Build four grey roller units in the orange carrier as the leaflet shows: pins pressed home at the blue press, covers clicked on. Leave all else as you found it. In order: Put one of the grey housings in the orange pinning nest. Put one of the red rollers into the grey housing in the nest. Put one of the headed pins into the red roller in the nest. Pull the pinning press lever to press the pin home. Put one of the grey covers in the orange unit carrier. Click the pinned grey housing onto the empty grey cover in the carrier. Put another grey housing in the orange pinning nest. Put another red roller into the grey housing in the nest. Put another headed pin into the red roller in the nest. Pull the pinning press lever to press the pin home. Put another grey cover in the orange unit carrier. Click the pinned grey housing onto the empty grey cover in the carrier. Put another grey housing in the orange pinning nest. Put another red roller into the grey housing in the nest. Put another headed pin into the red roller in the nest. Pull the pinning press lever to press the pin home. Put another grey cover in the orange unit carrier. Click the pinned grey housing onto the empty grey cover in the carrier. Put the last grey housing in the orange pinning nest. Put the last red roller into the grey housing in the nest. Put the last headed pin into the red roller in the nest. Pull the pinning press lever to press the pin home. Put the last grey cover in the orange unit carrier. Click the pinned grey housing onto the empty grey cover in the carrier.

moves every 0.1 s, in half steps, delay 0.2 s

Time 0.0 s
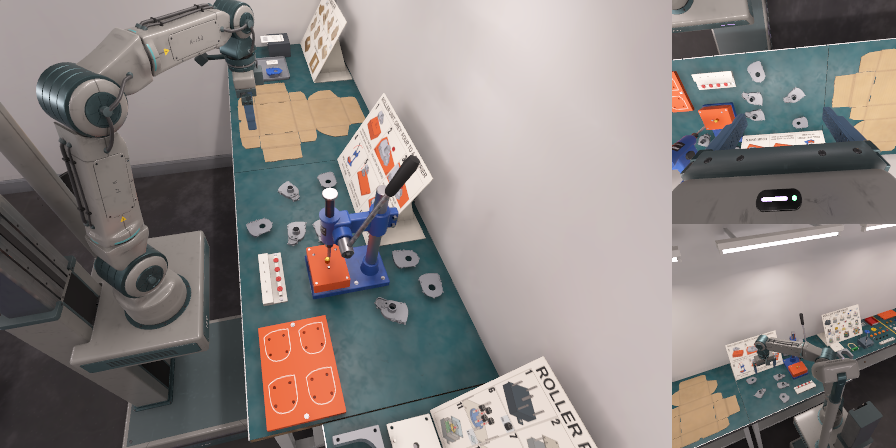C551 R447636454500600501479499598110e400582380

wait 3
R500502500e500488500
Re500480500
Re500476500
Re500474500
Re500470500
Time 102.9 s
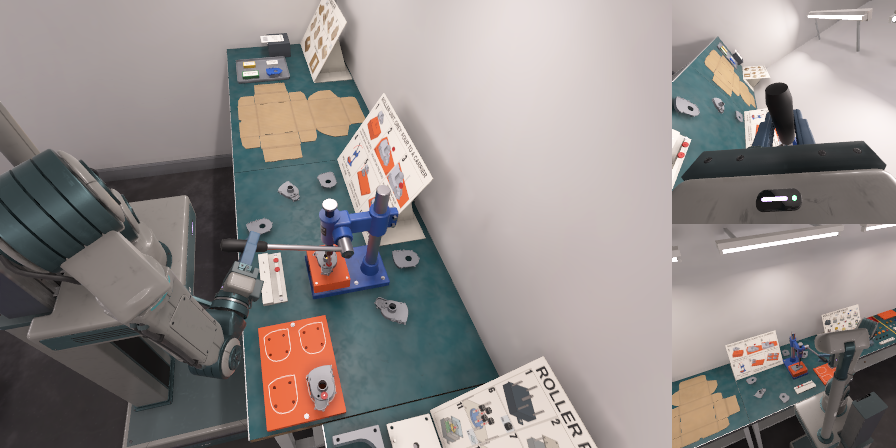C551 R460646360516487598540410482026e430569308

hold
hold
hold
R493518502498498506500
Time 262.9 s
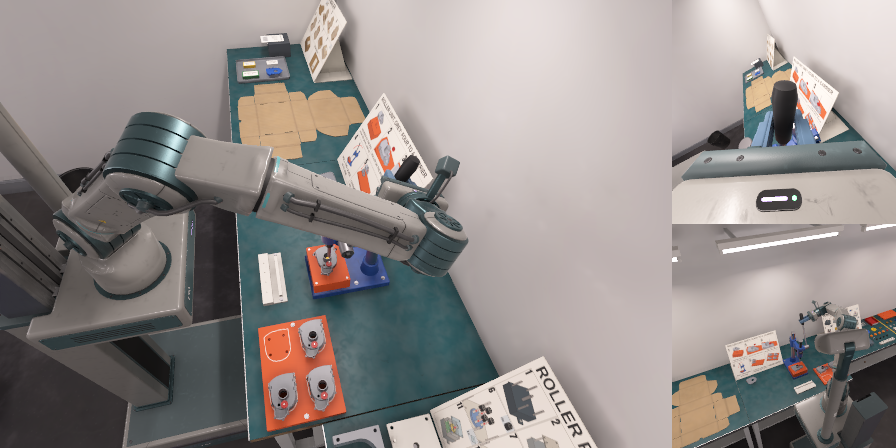C551 R530616375495535594595530494027e450571329

R501500498501500498490
hold
hold
R487492495502500488500e478486490
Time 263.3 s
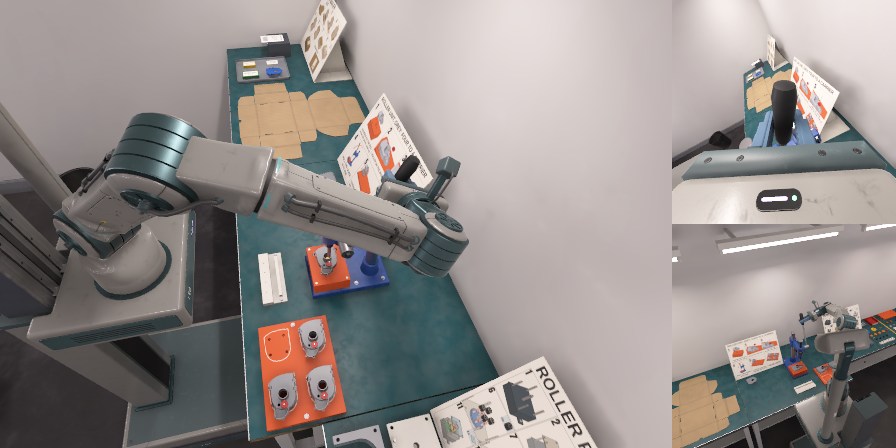C551 R530616375494534594595531494027e450571329

R467484492504500478500e456468486
R435476485507500464500
R410474479508500454500
R386482475510500444500
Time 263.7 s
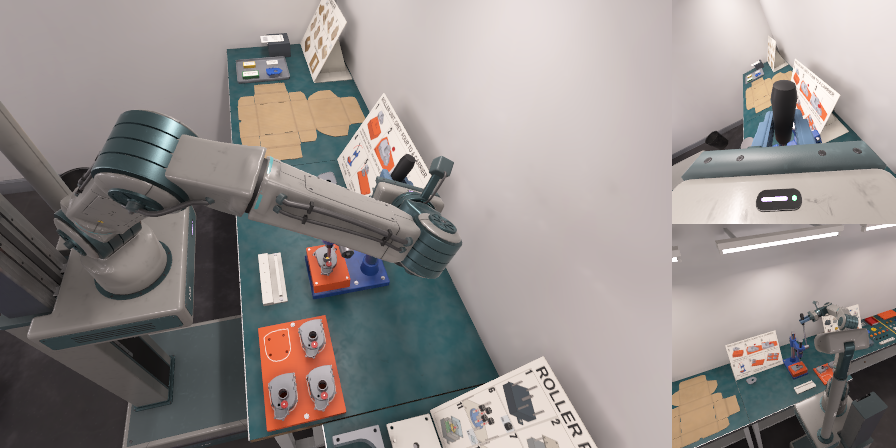C551 R527615375497533594597525495027e446568327

R372494472510498438500
R366514472509498435500
R367530472511498436500
R375548475511498440500
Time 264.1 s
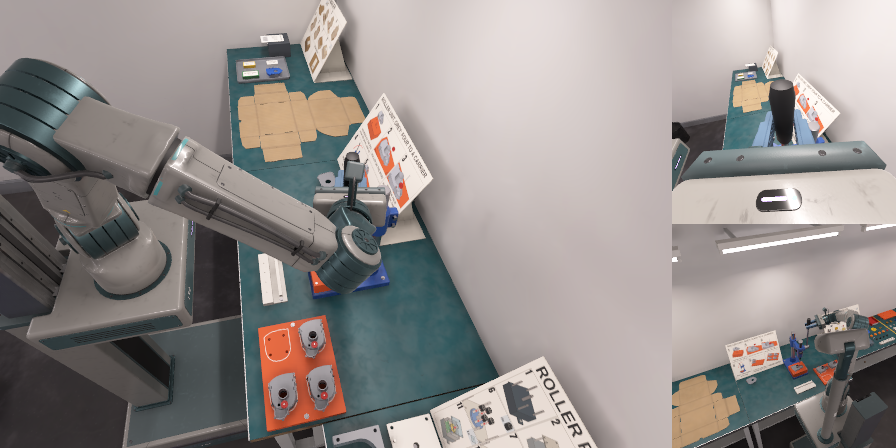C551 R505611370509524597599488494025e424554327

R385560477513496443500
R398570481511496447500
R414574485509498452500
R429572489509498459500
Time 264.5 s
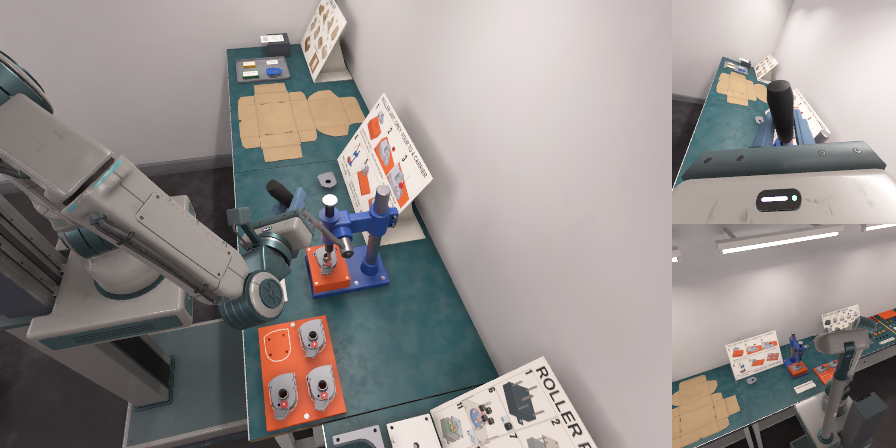C551 R482619365517512598585449491025e412550325

R443568492509498465500e510558414
R455564494506498472500e510560422
R461562496504498478500e510558431
R467556496502498482500
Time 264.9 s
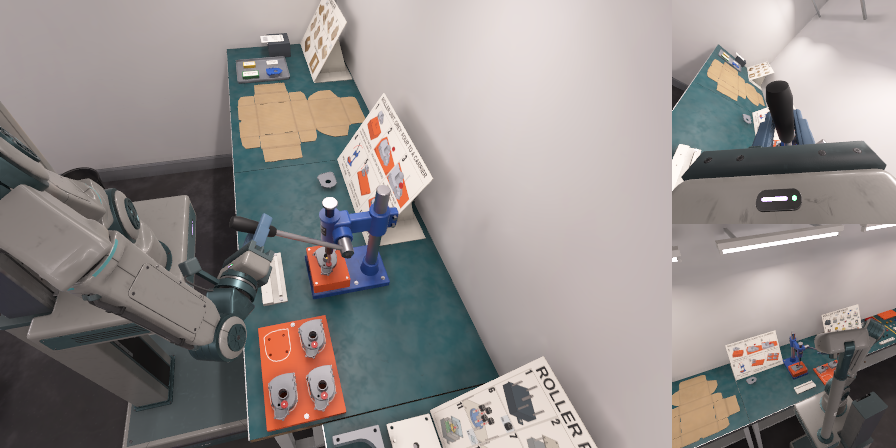C551 R467634361519497598560422486025e414560309

R471558498499498485500
R477546500501498492500
R483536500500498496500
R485526501498498499500
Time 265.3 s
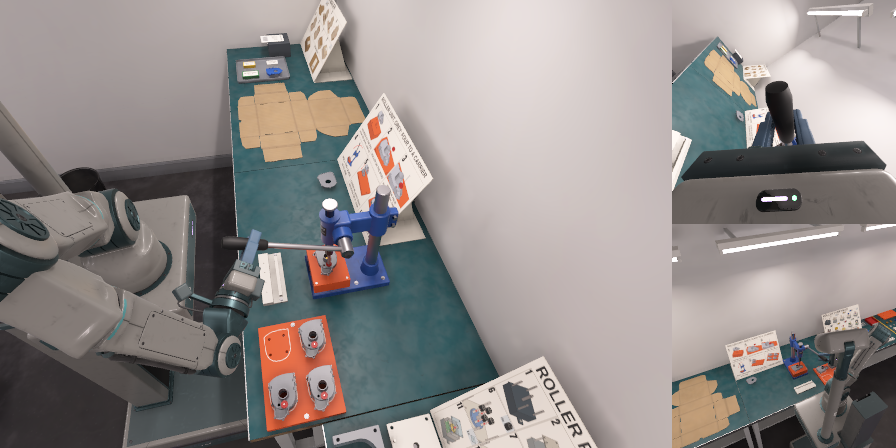C551 R461644360517488598542411482026e416572296

R487522501497498503500
hold
R489520502496498505500
hold
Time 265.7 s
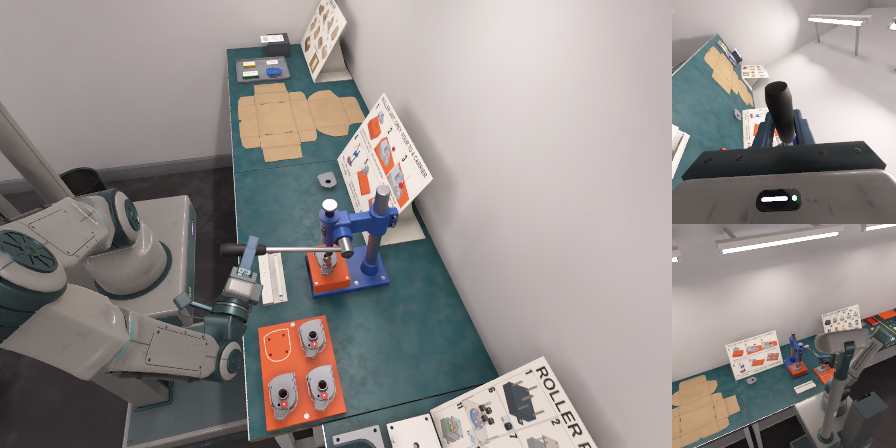C551 R459649360516485598535409480026e417576292

hold
R493502502495498513500
R499482504494498523500
R513452505491498537500
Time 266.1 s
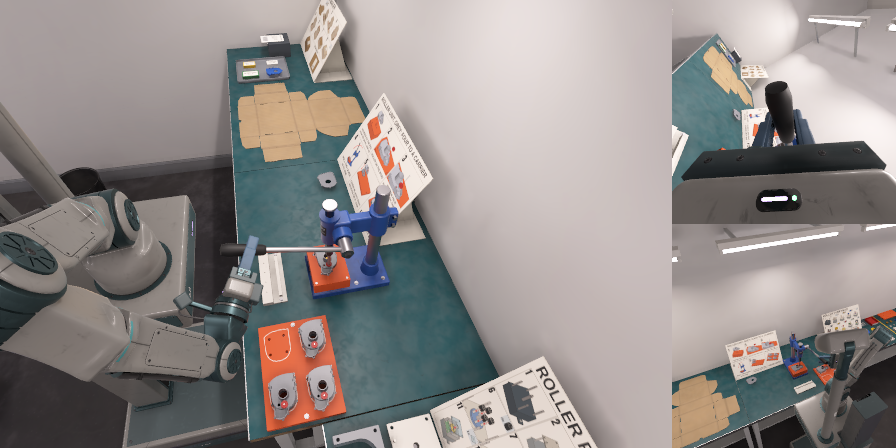C551 R460649360516485598535408480026e417577292

R527426508491496548500
R547410511488496555500
R565404515489498560500
R585408519489498564500
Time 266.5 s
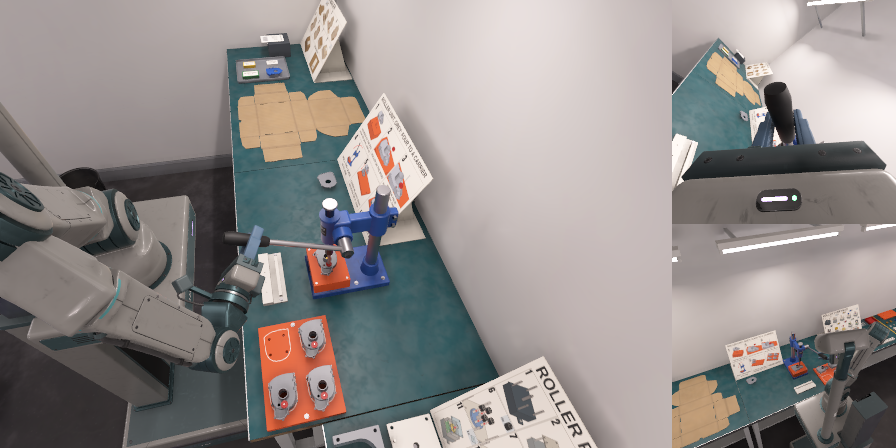C551 R462642361518492598550415484026e415563305

R599416520488500566500
R613430523488500566500
R623446524489502564500
R630464525489502560500e562526493
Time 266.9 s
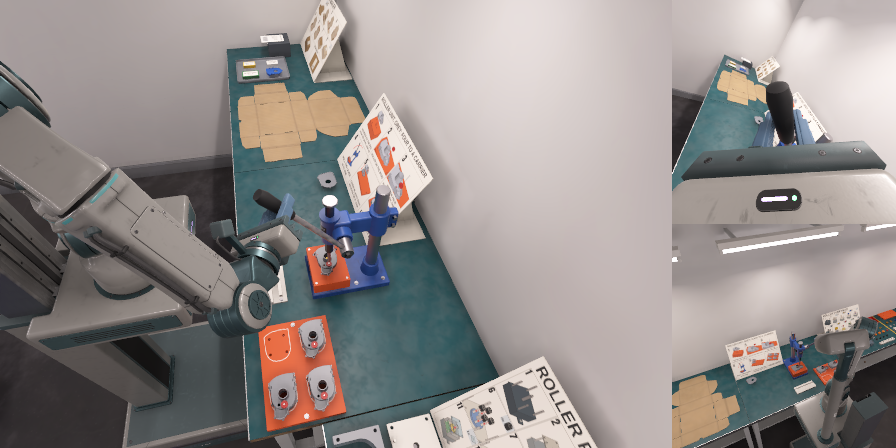C551 R480620365516511598584447493025e413550326

R630482525487502557500
R620498521489504553500
R610510519492504546500
R594518516492504538500
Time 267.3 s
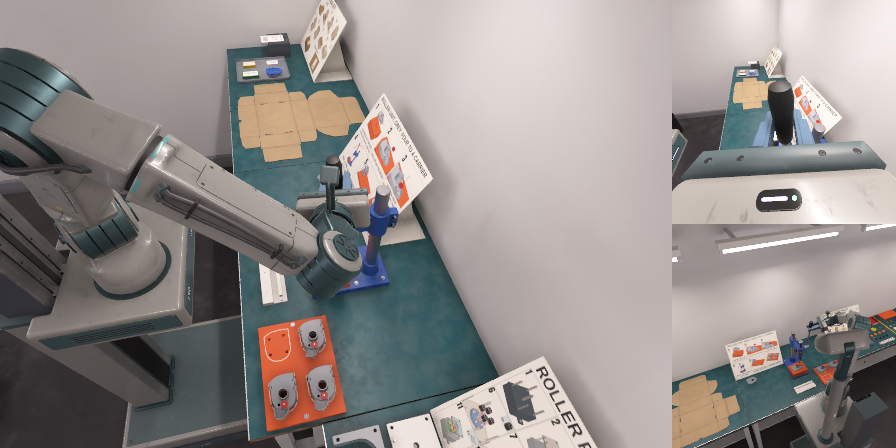C551 R502611369507525597599484497025e426555327

R581522513493504530500
R560520510495504519500
R543516505497504509528
R525508503497504501500
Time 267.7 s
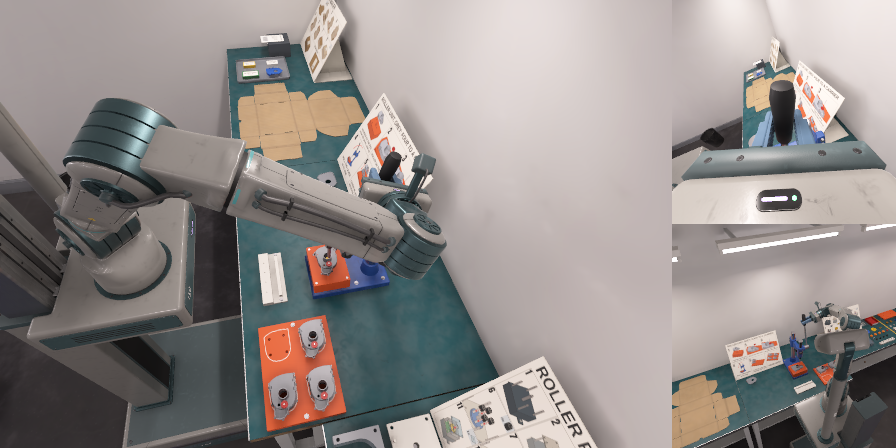C551 R525614374495533594597524497026e445567327

hold
R501498503
hold
hold
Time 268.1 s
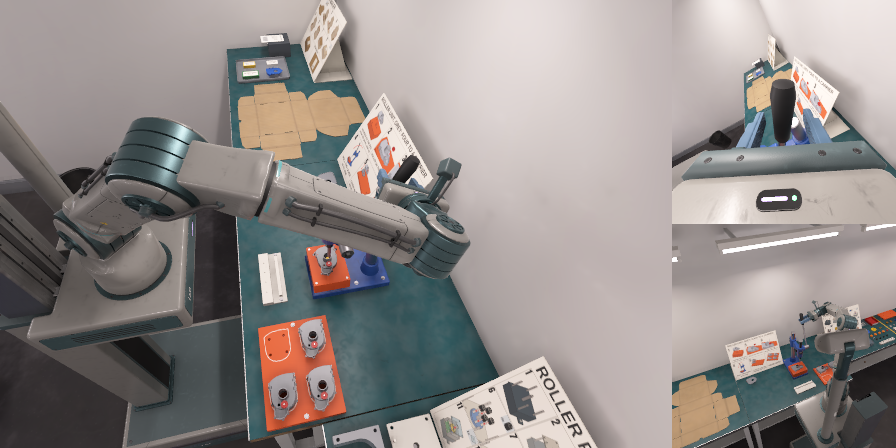C551 R531616375494535594595530495054e450571328

hold
hold
hold
hold
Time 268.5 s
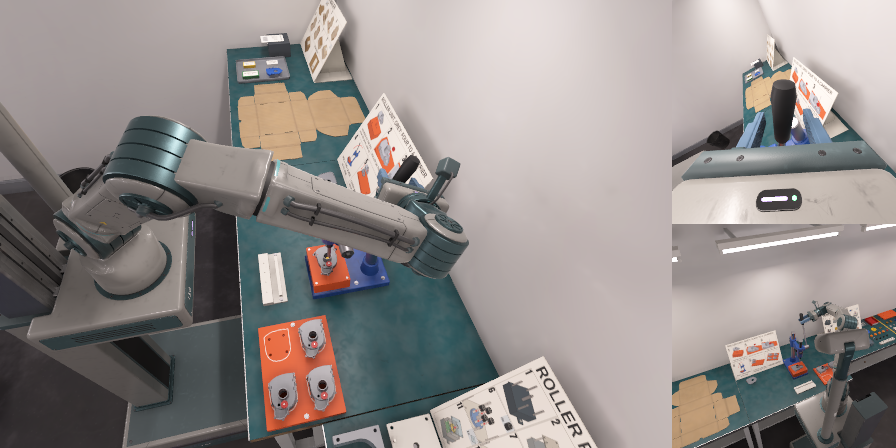C551 R531616375495535594596529494054e450571328

hold
hold
hold
hold
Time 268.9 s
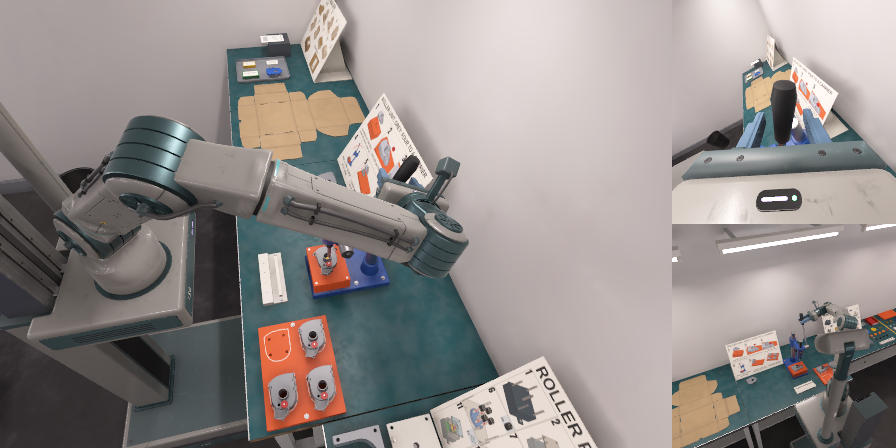C551 R531616375495535594596529494054e450571328

hold
hold
hold
hold
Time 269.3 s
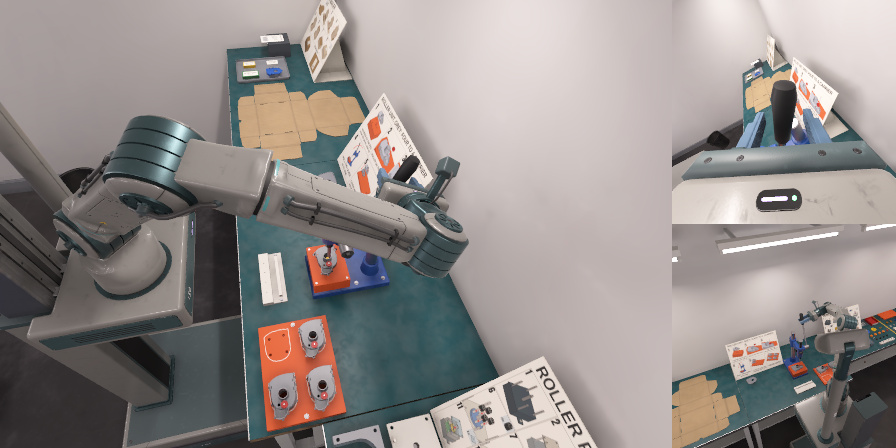C551 R531616375495535594596529494054e450571328

hold
hold
hold
hold
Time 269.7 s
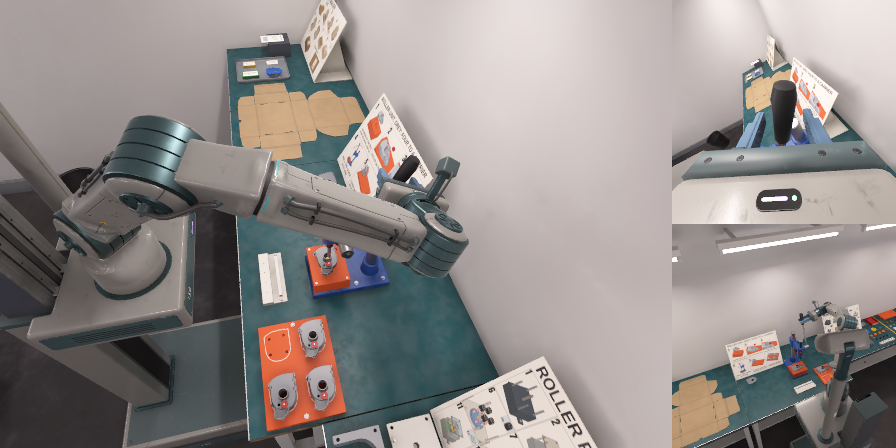C551 R531616375495535594596529494054e450571328

hold
hold
hold
hold
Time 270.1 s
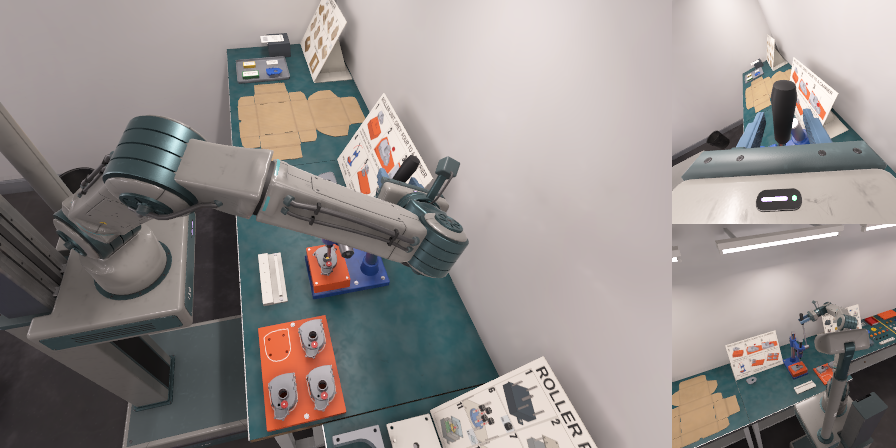C551 R531616375495535594596529494054e450571328

hold
hold
hold
hold
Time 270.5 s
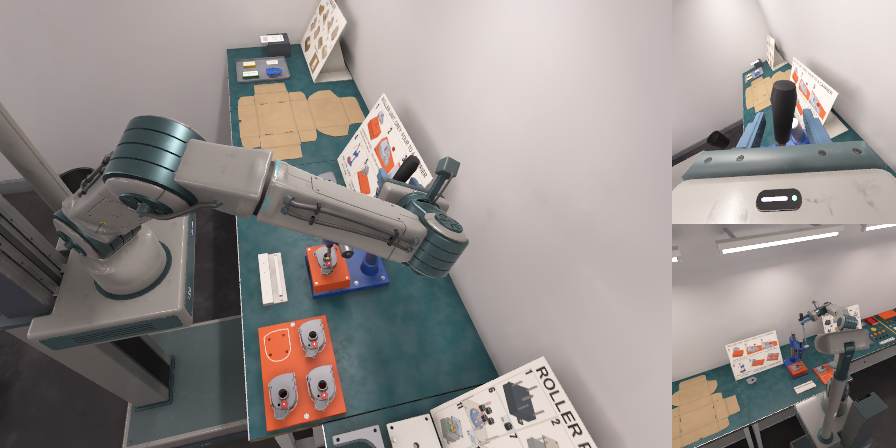C551 R531616375495535594596529494054e450571328

hold
hold
R502490473
R499478444498500499505
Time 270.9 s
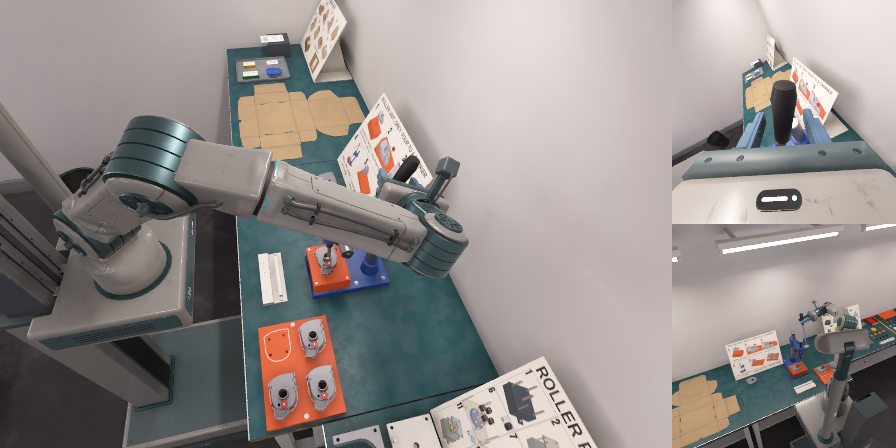C551 R531616375495535594596529494054e450571328

R480468428494496493500
R457462433487492484505
R441468457482488480500
R432484488478486479504
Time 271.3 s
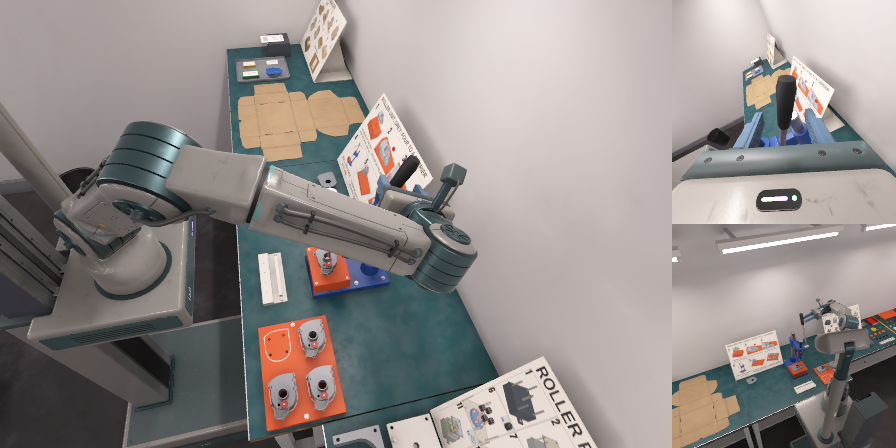C551 R530613367495536593596528494059e448571325

R431512532479484477500
R432534569479486477500
R439552590480488480500
R449560598483490483500
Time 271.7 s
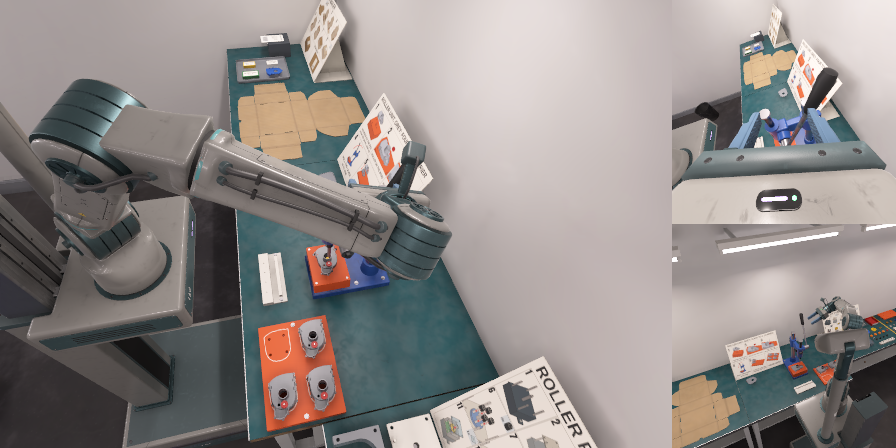C551 R518608360494549587599513500067e436559329

R456564601484492486500e468474541
R459564600485492488504
R461564601487494489500
R464566602488494487500
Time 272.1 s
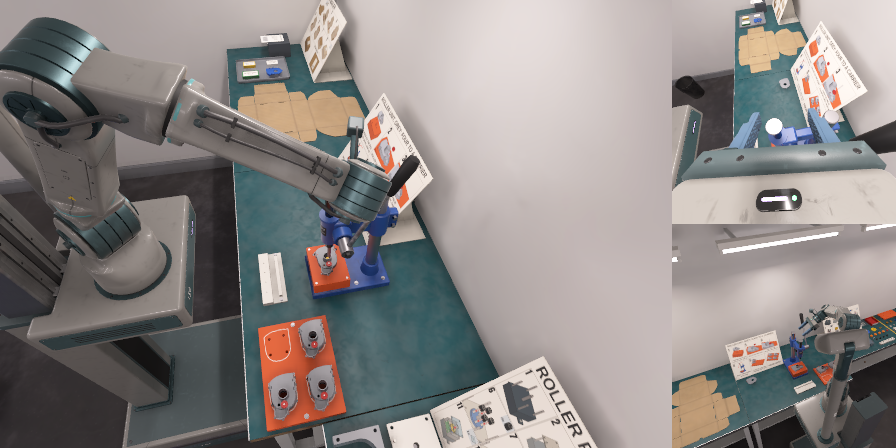C551 R504622383495562578600498508067e426551340

R469568601485494488500
R473570601483494489500
R476572600482494491500
R478574601482494491500
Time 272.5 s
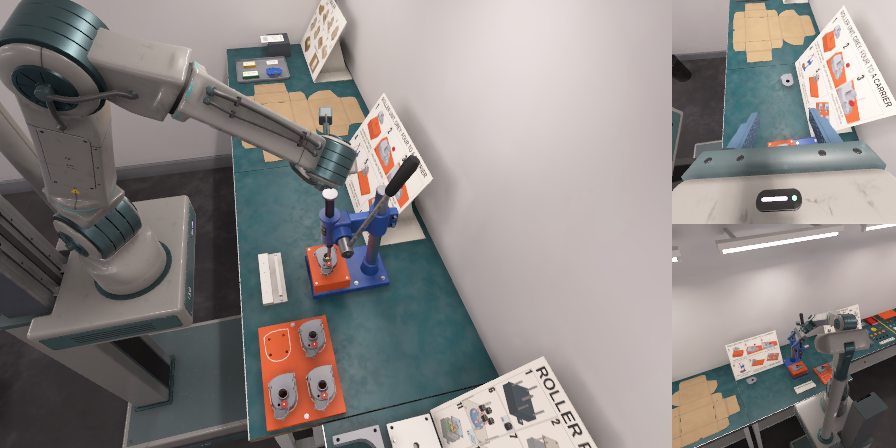C551 R496636405497570572599490514071e425549348

R485576599479496492500
R490578596477496494500
R494580596474496495500
R499582594472496494503
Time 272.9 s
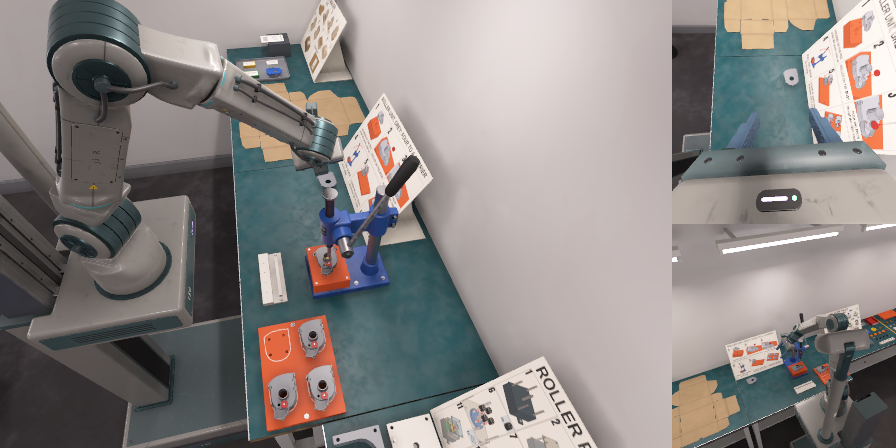C551 R492653427499579561597486519071e432552357

R506584592470496495500
R512586590469498497500
R519588588467498498500
R523588583464498499500
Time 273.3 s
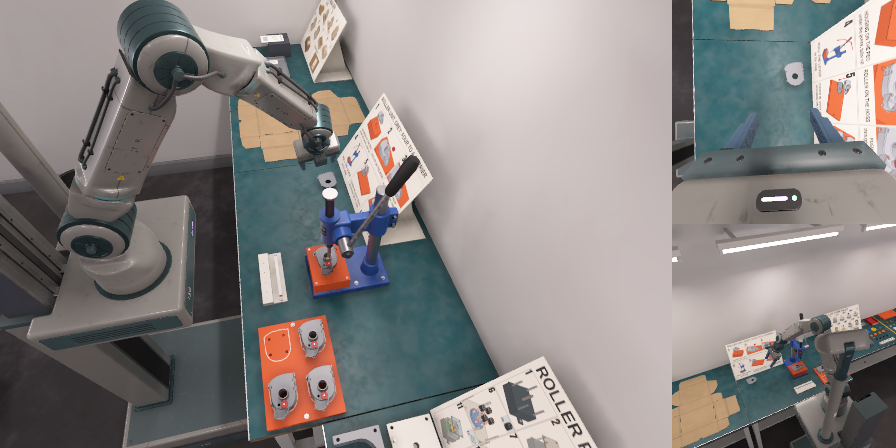C551 R491670447500590544596488526074e442559378

R523588583464500499500
R523586581465500498500
R522586574467498498500
R518584562473500498500
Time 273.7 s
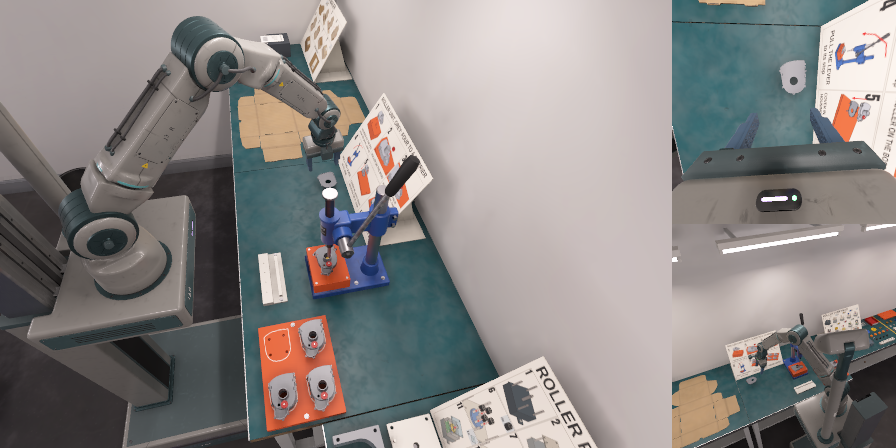C551 R494687464499597523595494530074e446576407

R512570536484500498500
R507550511494500500500
R503526497
hold
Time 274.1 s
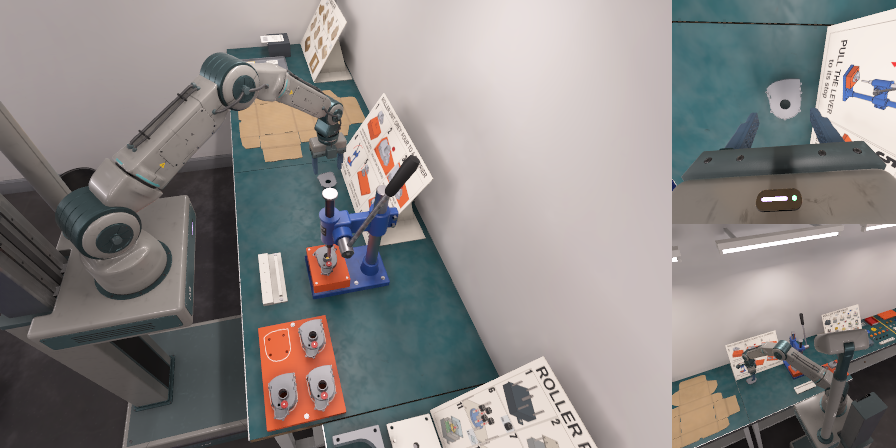C551 R498705479500600502595500531074e446600427

hold
hold
hold
R500500500
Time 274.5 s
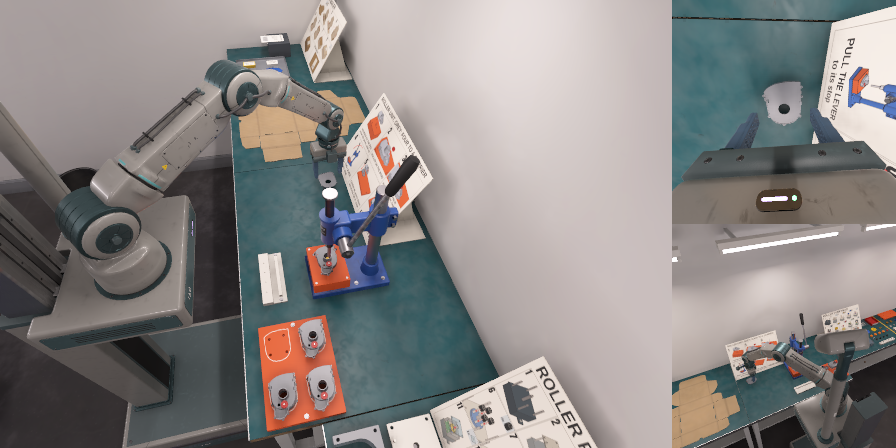C551 R498710480500600500595500531074e447603428

hold
R500506500500500500497
R500524500
R500540500500500500497e512526502
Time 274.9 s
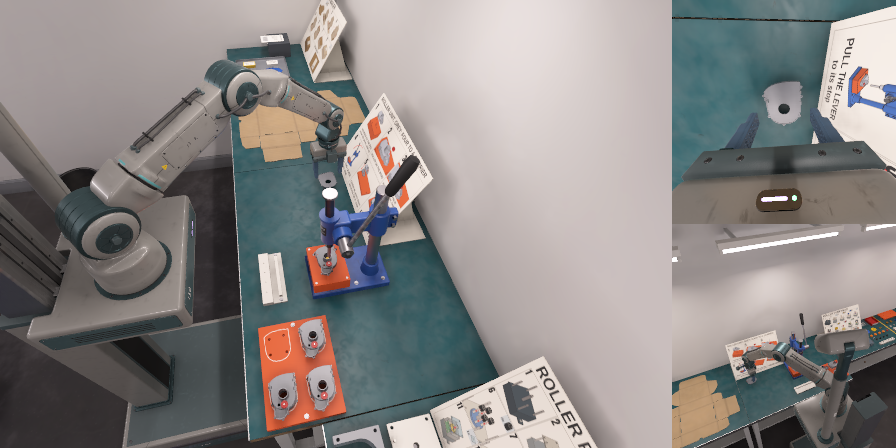C551 R498710480500600500595500531074e447603428

R500542500
R501532498
R500516500
hold
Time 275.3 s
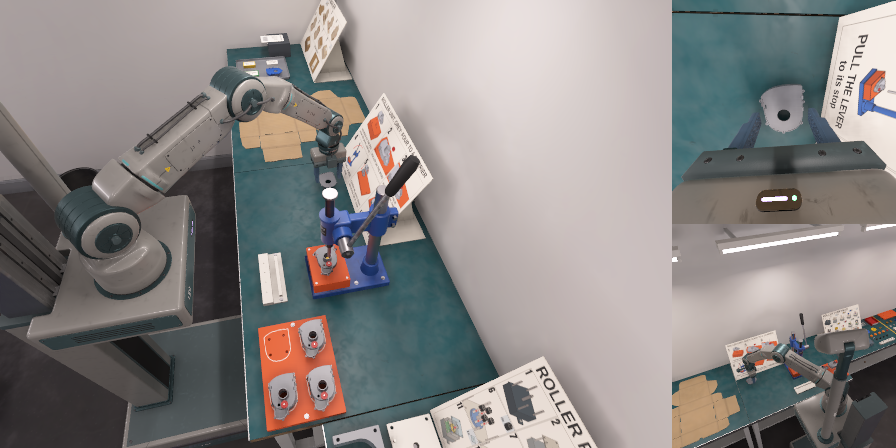C551 R498717480500600500595500531068e448607428

hold
R500498500500500500460
R500500500500500500460
R500500500500500500490
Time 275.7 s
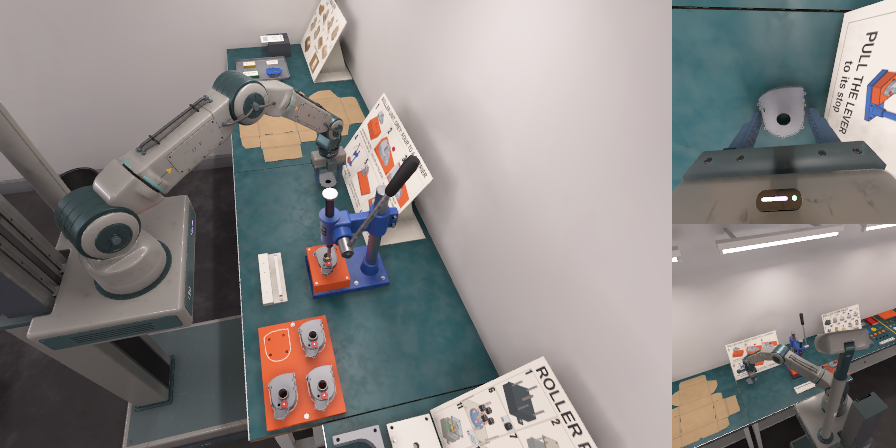C551 R498719480500600500595500531068e449609429

R500500500500500500490
R500500500500500500490
hold
hold
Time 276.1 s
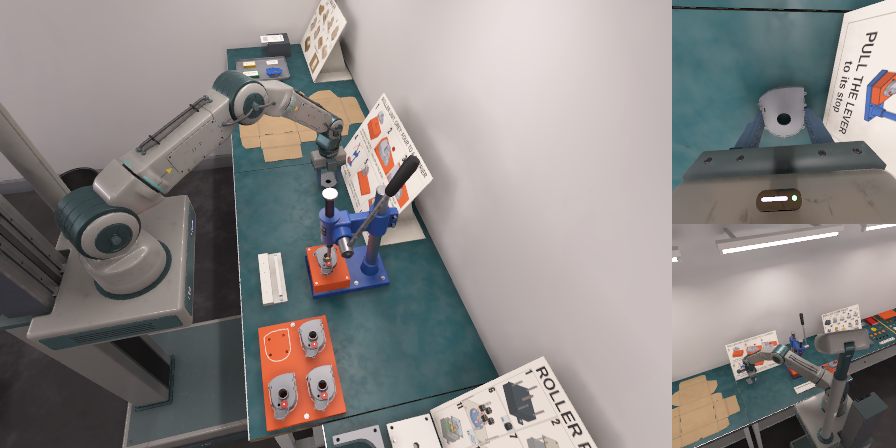C551 R498719480500600500595500531057e449609429

hold
hold
hold
hold
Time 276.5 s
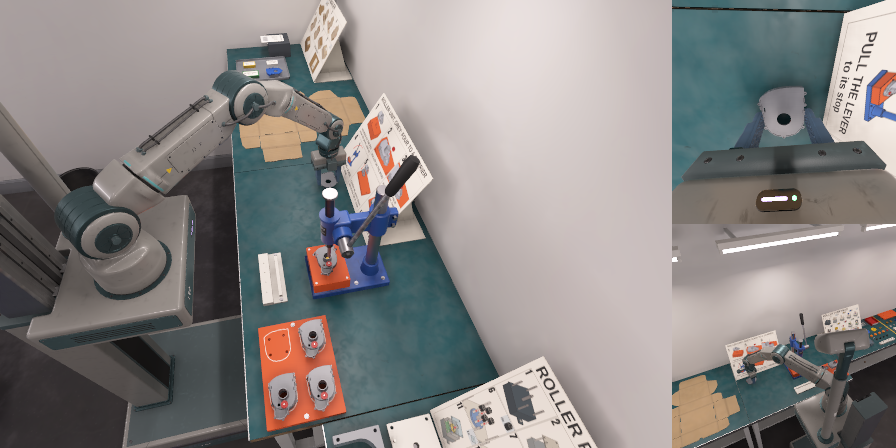C551 R498719480500600500595500531057e449609429

hold
hold
hold
hold
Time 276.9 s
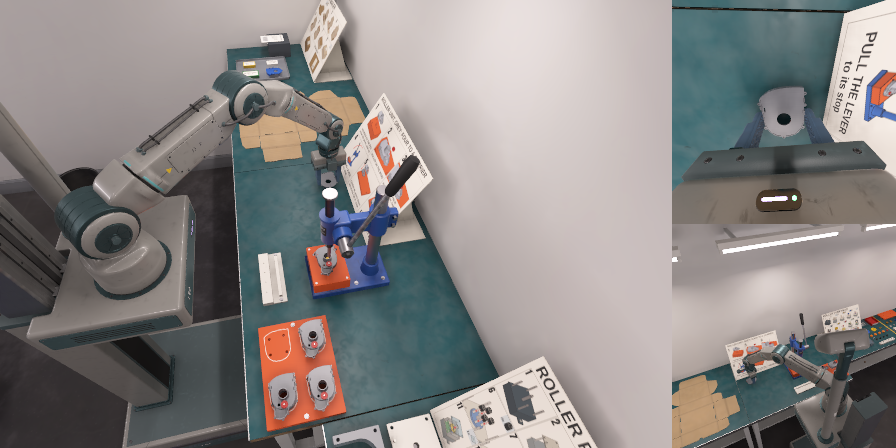C551 R498719480500600500595500531057e449609429

R499474497
R498450495
R487438472
R477444442500502500500
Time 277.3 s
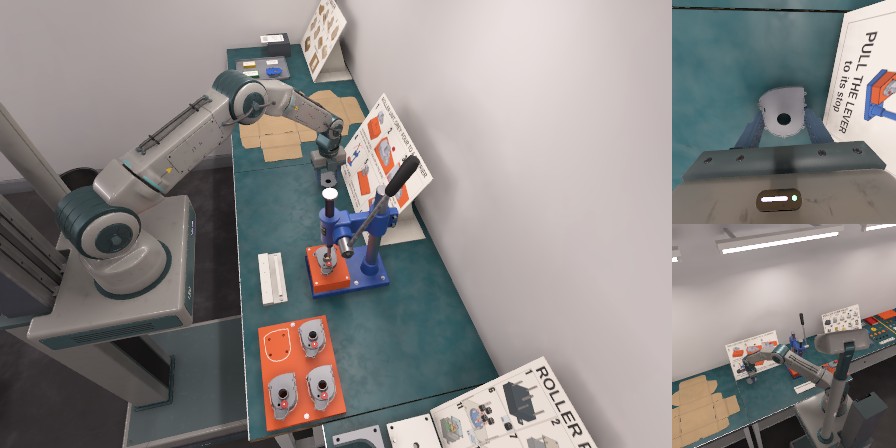C551 R498718480500600500595500531057e448607428

R465450417
R458456401
R454460393501502503500
R455462392
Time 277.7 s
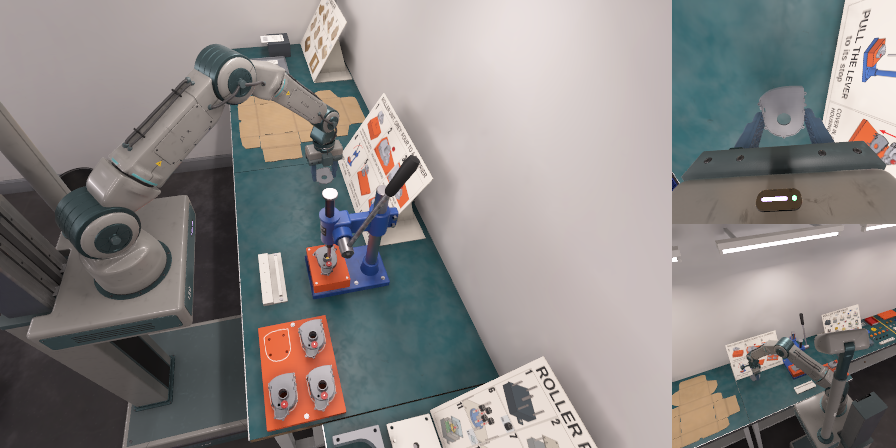C551 R495707472500600501595499530057e445590422

R455462392
R455462392502500501500
R457462390502502501500
R460464389
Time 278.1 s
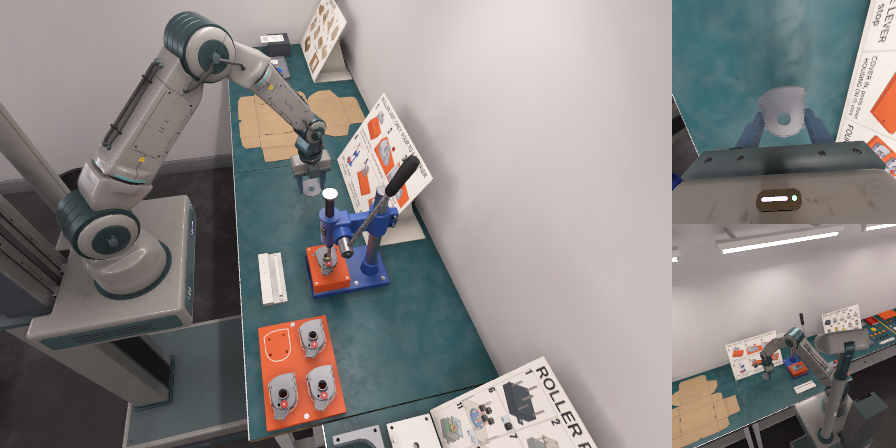C551 R484697446500600502596500529057e440572409

R461468387499502502500e475450424
R463470388499504502500
R468474386
R470478384499504502500
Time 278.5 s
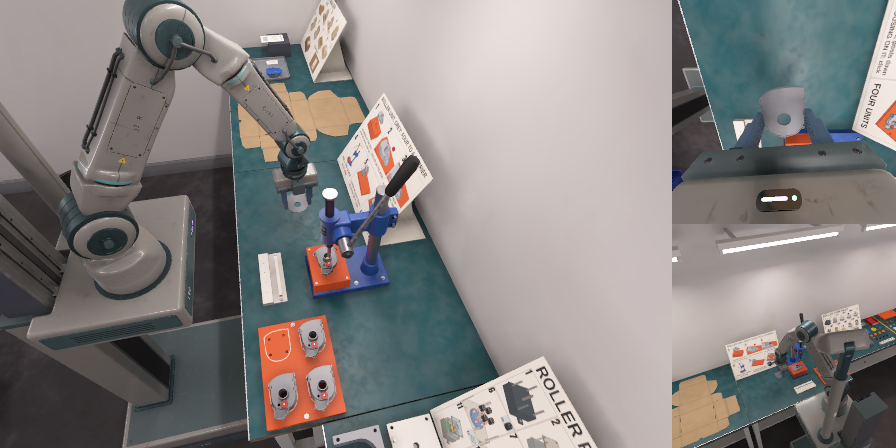C551 R475690422500600503596499528057e434559393

R475484382499504502500
R479488379499506502500
R485494379497506501500
R489500381497506501500
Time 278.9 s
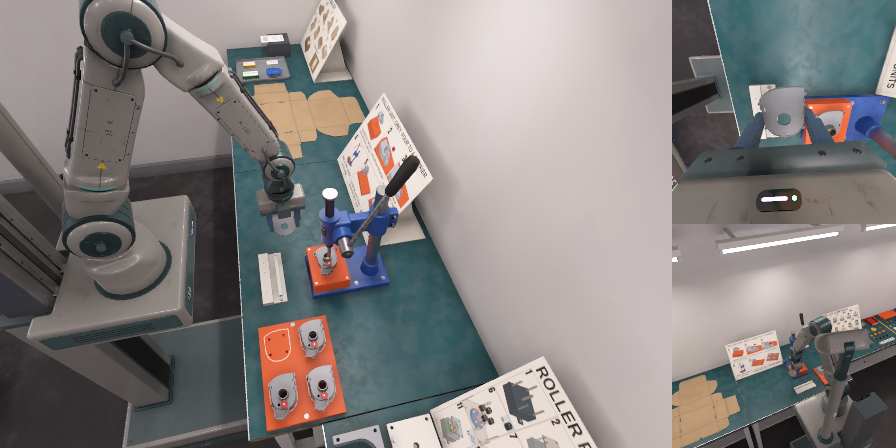C551 R469685397499600503597500525057e428551378

R493508380497506501500
R496516379
R499526382498502499500
R500536385498502499500
